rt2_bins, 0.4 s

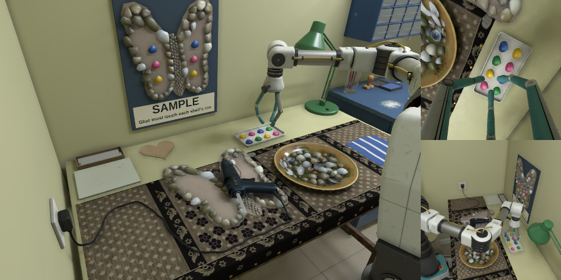R 628 -373 75, 0 0 -100, 95 -32 0, 34, tips 0 -23 200, 20 12 200, -20 12 200. Base. Camera 0 552 645, 62 -58 -52, -68 -73 0

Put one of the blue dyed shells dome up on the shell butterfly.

0 128 124 108 128 127 150 205 128 128 128 128 128 128 128 128 128 128 128 128
